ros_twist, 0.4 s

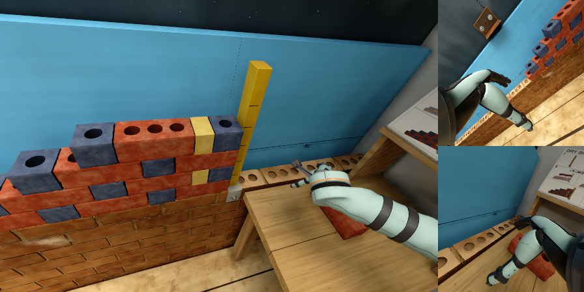R 517 -488 744, 49 -6 -87, 21 -96 19, 81, tips 13 -20 98, 18 99 98, 3 99 99. L 318 457 1075, 0 0 -100, -100 0 0, 81, tips 13 10 103, 18 -89 104, 3 -90 105. Base. Head -22 23. Camera 262 -35 1191, 66 -35 -66, -35 -93 13

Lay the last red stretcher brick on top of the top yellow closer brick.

right_twist: {linear: {x: -0.078, y: -0.207, z: -0.087}, angular: {x: 0.08, y: 0.19, z: -0.58}}
right_gripper: {position: 0.081}
right_thumb: {thumb_x: 0.000, thumb_y: 0.000, thumb_z: 0.000}
right_index: {index_x: 0.000, index_y: 0.000, index_z: 0.000}
right_middle: {middle_x: 0.000, middle_y: 0.000, middle_z: 0.000}
left_twist: {linear: {x: 0.000, y: 0.000, z: 0.000}, angular: {x: 0.00, y: 0.00, z: 0.00}}
left_gripper: {position: 0.081}
left_thumb: {thumb_x: 0.000, thumb_y: 0.000, thumb_z: 0.000}
left_index: {index_x: 0.000, index_y: 0.000, index_z: 0.000}
left_middle: {middle_x: 0.000, middle_y: 0.000, middle_z: 0.000}
cmd_vel: {linear: {x: 0.000, y: 0.000}, angular: {z: 0.000}}
head: {pan: 0.00, tilt: 0.00}
